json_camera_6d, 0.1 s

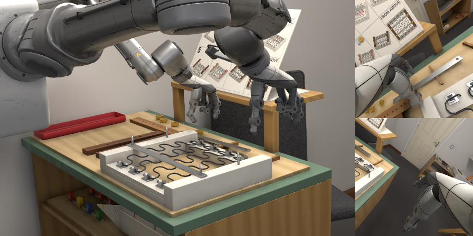R 204 13 1265, 5 96 26, 82 -19 54, 104, tips 9 -10 133, 26 112 135, 7 113 135, -11 43 72. L 83 -2 1828, 5 96 26, -82 19 -54, 41, tips 13 -15 132, 18 -93 135, 6 -52 105, -11 -43 71. Base. Camera 592, -5 -96 -26
{"right": {"position": [0.204, 0.013, 1.265], "rotation": [-0.574, -0.190, 0.797, 0.818, -0.191, 0.543], "gripper": 0.104, "thumb": [0.009, -0.010, 0.133], "index": [0.026, 0.112, 0.135], "middle": [0.007, 0.113, 0.135], "ring": [-0.011, 0.043, 0.072]}, "left": {"position": [0.083, -0.002, 1.828], "rotation": [0.568, 0.188, -0.801, -0.821, 0.190, -0.538], "gripper": 0.041, "thumb": [0.013, -0.015, 0.132], "index": [0.018, -0.093, 0.135], "middle": [0.006, -0.052, 0.105], "ring": [-0.011, -0.043, 0.071]}, "base": [0.000, 0.000, 0.000]}

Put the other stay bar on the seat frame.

{"right": {"position": [0.204, 0.013, 1.265], "rotation": [-0.574, -0.190, 0.797, 0.818, -0.192, 0.543], "gripper": 0.104, "thumb": [0.009, -0.010, 0.133], "index": [0.026, 0.112, 0.135], "middle": [0.007, 0.113, 0.135], "ring": [-0.011, 0.043, 0.072]}, "left": {"position": [0.083, -0.002, 1.828], "rotation": [0.568, 0.189, -0.801, -0.821, 0.190, -0.538], "gripper": 0.099, "thumb": [0.009, 0.010, 0.133], "index": [0.024, -0.112, 0.135], "middle": [0.006, -0.111, 0.135], "ring": [-0.011, -0.043, 0.071]}, "base": [0.000, 0.000, 0.000]}
